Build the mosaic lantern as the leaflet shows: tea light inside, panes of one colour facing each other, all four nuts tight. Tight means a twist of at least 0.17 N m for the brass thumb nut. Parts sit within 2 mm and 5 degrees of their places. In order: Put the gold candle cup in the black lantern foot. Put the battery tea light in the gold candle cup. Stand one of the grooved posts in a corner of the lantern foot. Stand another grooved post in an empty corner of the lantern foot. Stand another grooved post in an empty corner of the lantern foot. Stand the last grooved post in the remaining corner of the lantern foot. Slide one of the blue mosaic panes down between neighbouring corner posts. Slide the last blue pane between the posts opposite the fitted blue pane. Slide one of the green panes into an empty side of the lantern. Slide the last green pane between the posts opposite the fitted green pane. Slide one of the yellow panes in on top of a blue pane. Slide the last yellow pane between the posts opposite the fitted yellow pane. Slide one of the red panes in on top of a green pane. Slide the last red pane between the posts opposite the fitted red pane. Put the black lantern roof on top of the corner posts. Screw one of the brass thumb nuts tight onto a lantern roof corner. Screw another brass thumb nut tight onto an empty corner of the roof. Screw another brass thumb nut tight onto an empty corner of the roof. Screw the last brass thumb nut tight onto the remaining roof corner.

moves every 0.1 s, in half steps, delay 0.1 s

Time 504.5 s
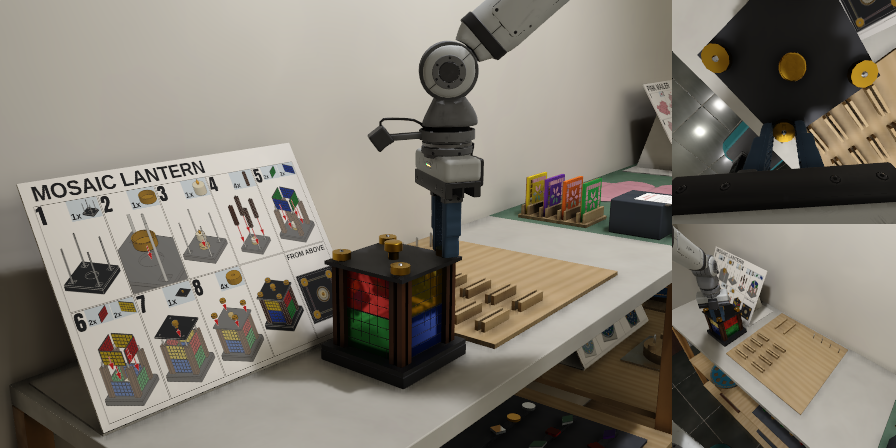C514 R535569484501600500488500599026e610457476

hold
R500500500500492500500
R500500500500452500500
R500500500500410500500
R500498500500388500500
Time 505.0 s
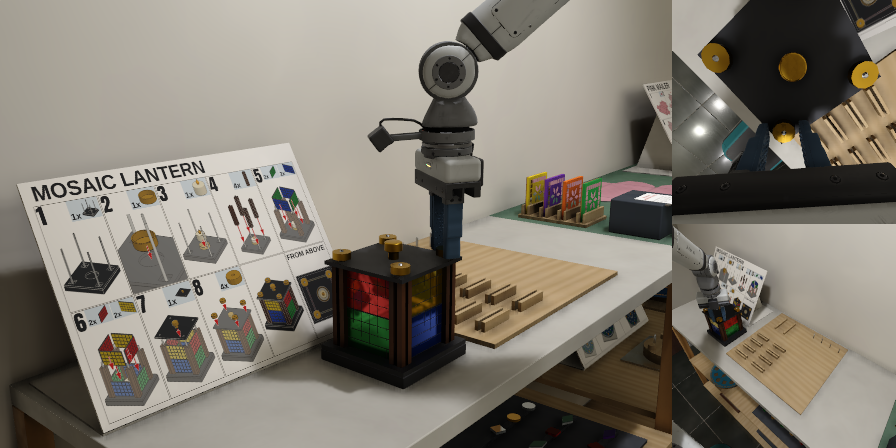C514 R535569484501600500459500591032e610457476

R501498498500384500500
R501500498500384500500
R500500500500384500500
R500500500500384500500
R500500500500384500500
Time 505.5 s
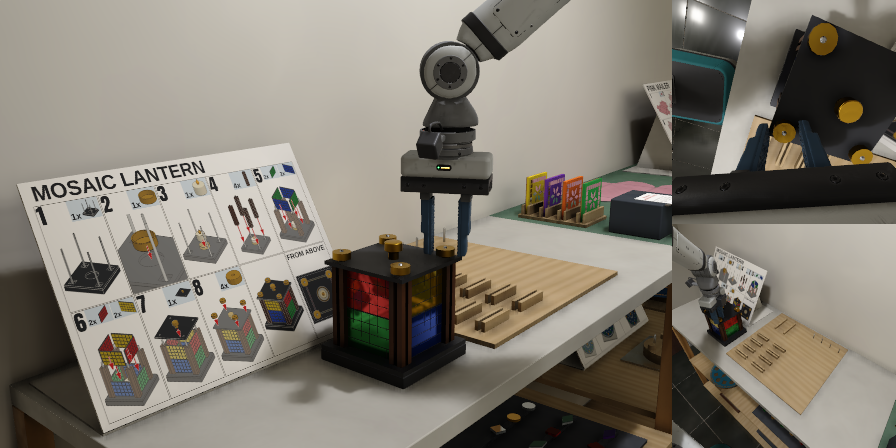C514 R535569484500600500401500510032e610457476

R500500500500384497500
R500498500500384497500
R500500500500384500500
R502500501500384500500
R502500501500384500500
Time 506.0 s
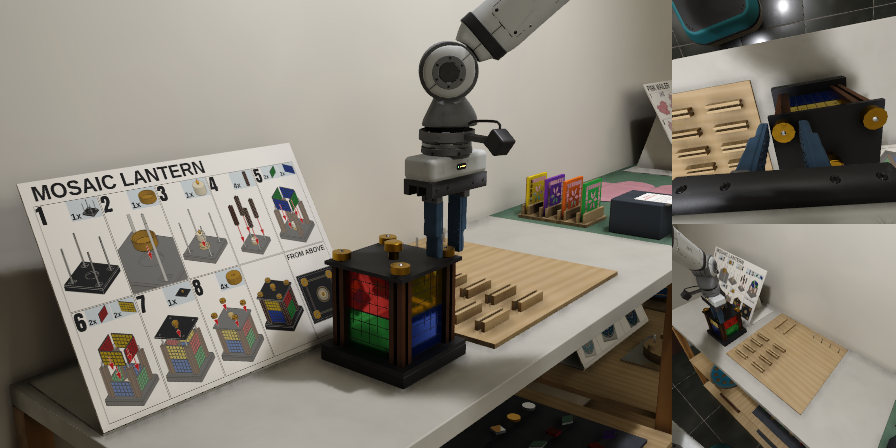C514 R535569484500600500442500419032e610457476

R500500500500384500500
R500500500500384500500
R500498500501384498500
R500498500501384498500
R500500500500392500500
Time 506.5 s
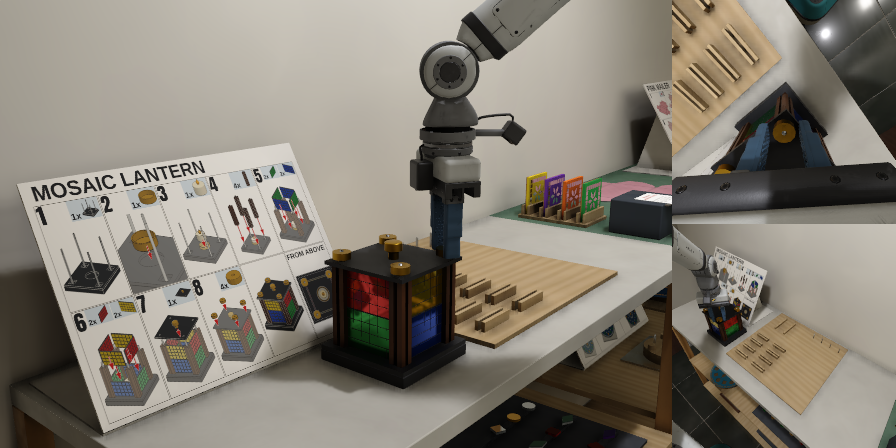C514 R535569484501600500541500409032e610457476

R500500500500432500500
R500500500500474500500
hold
R500500500500500500481
hold
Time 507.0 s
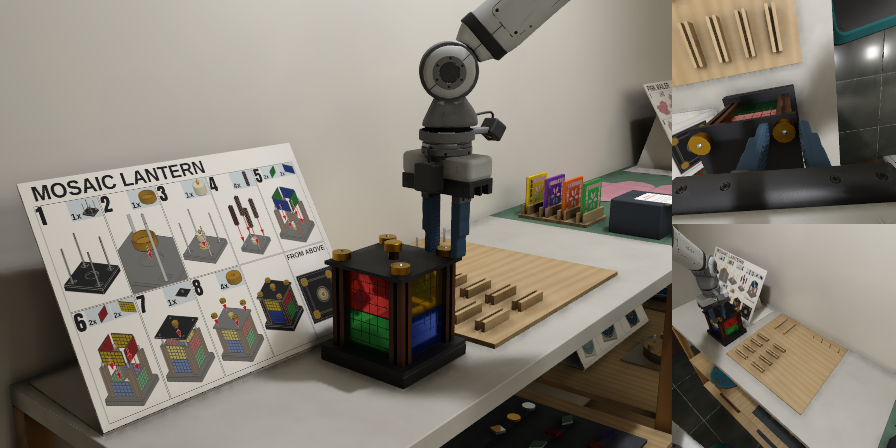C514 R535569484500600500567500426029e610457476

hold
hold
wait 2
R500500500500542500500
R500500500500584500500
R500500500500604500500
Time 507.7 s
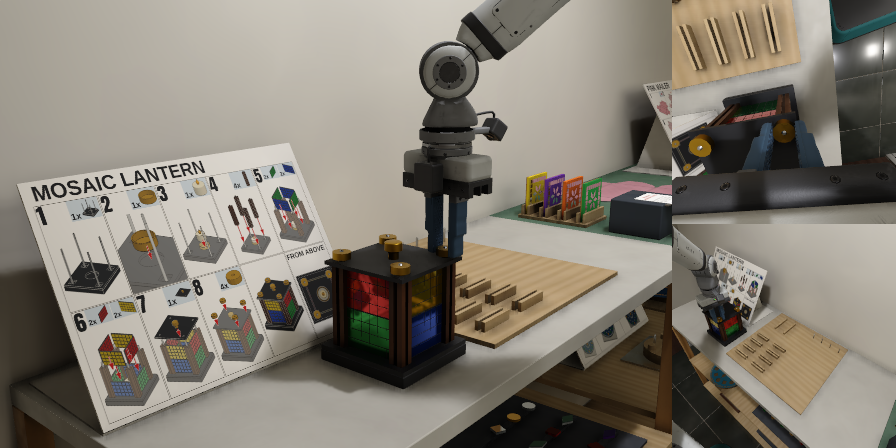C514 R535569484500600500559500419024e610457476

R500500500500604500500
R500498500500604500500
R500498500500604500500
R500498500502606501500
R500498500502606501500
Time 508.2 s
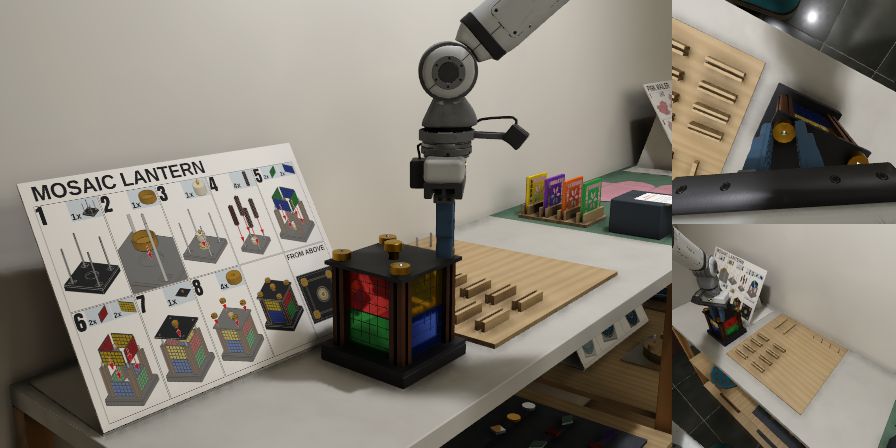C514 R535569484501600500460500408024e610457476

R500498500502604501500
R500498500500604500500
R500498500500604500500
R500498500500604500500
R500498500502600501500
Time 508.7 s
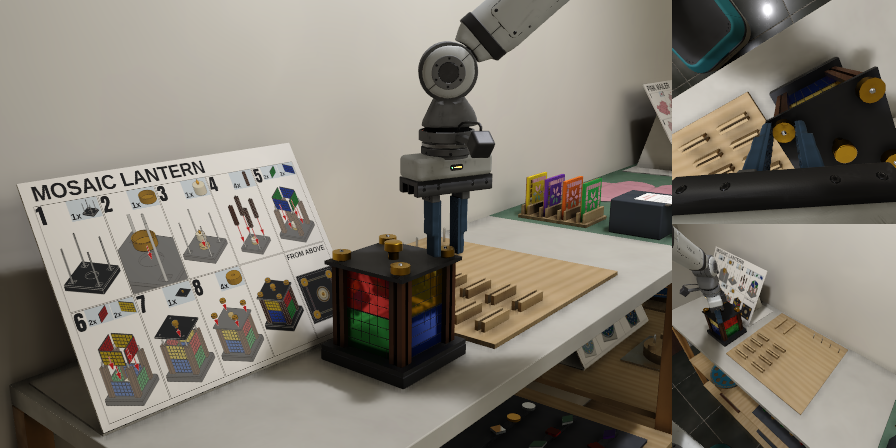C514 R535569484501600500403501478024e610457476

R500500500502592501500
R501500498499584502500
R500500500499580502500
R500500500500576500500
R500500500500568500500
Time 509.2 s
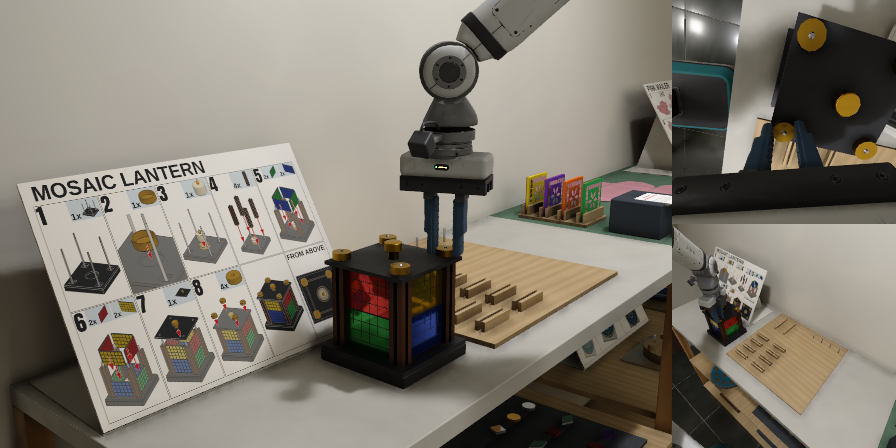C514 R535569484500600500415500552023e610457476

R500500500500544500500
hold
hold
hold
R500500500500502500515
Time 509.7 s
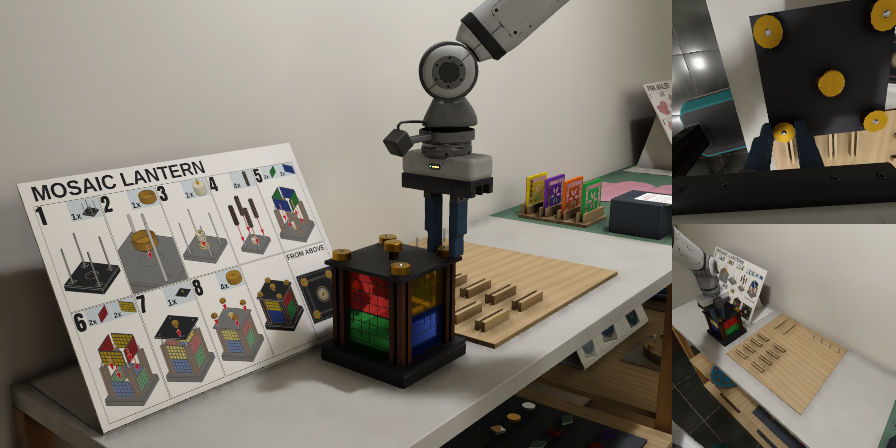C514 R535569484501600500430501572024e610457476

R500500500500502500514
hold
hold
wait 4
R500490500
R503480500
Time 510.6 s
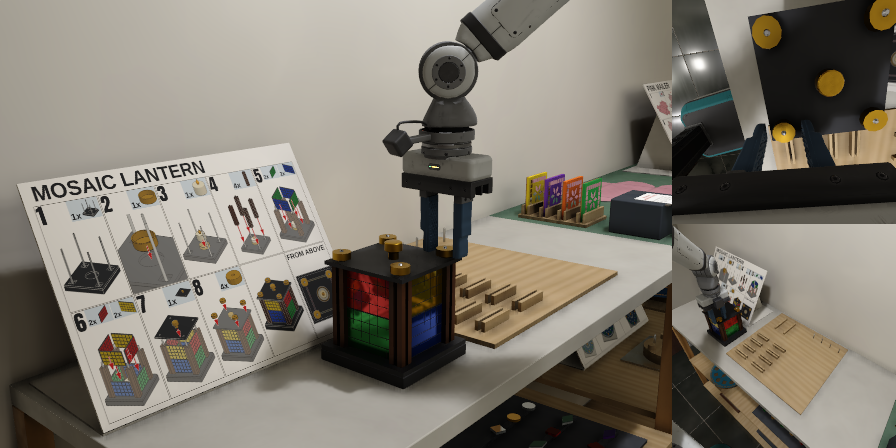C514 R535569484501600500431501572038e610457476

R506462499
R510446500500500500540
R514426498502500501540
R520416497502500501540
R521418498500500500540
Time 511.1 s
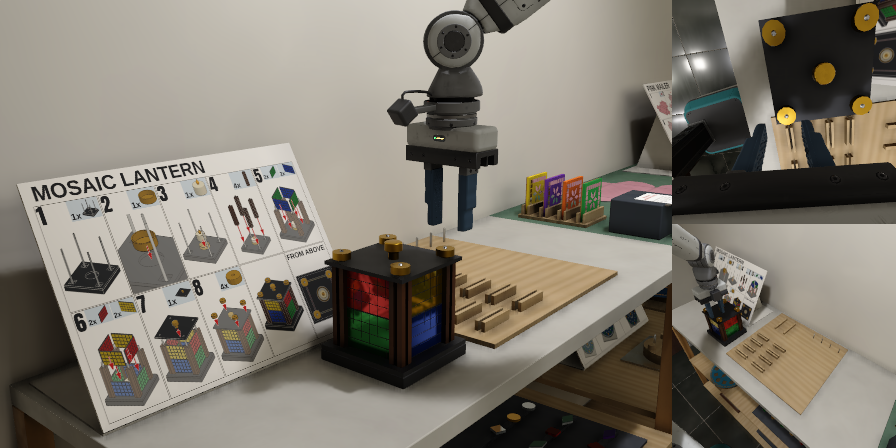C514 R538555484500600500431500572038e619451475

R520430500500500500540
R513450500500500500540
R510468497500500500540
R506486499498500499540
R503496500498500499540
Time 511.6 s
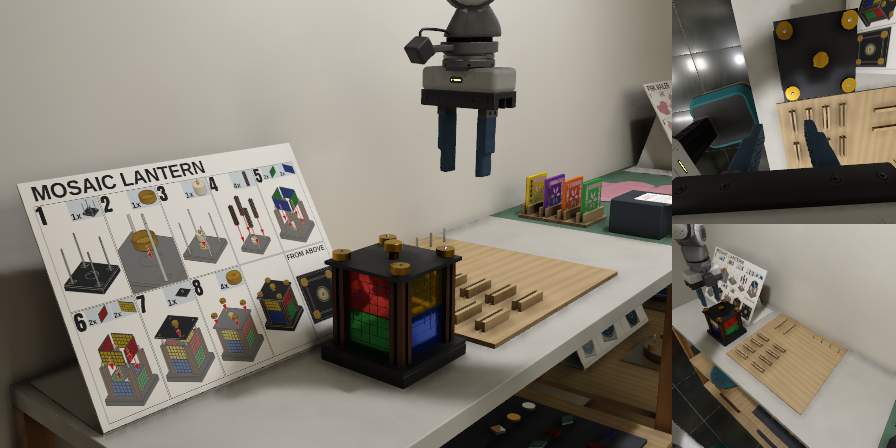C514 R541542484499600500431499572048e626447474

R500500500500500500540
R500500500500500500540
R500500500500500500535
hold
hold
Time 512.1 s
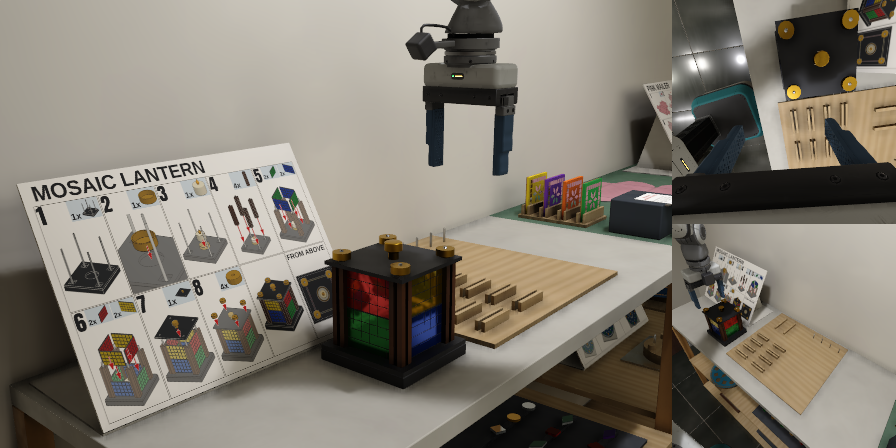C514 R542541484500600500431500572098e627447474

hold
hold
hold
hold
hold
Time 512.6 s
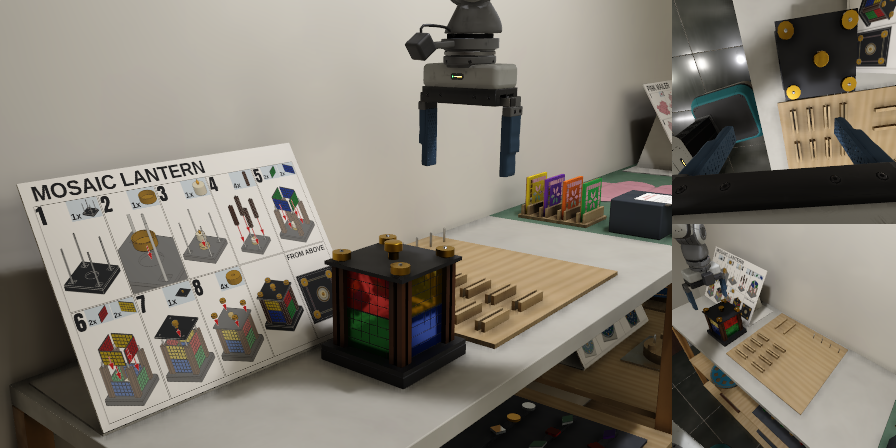C514 R542541484500600500431500572110e627447474

hold
hold
hold
hold
hold
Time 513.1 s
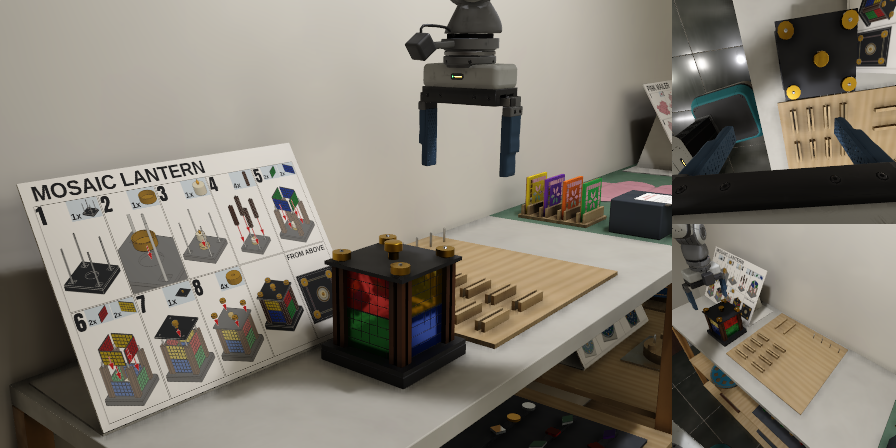C514 R542541484500600500431500572110e627447474

done
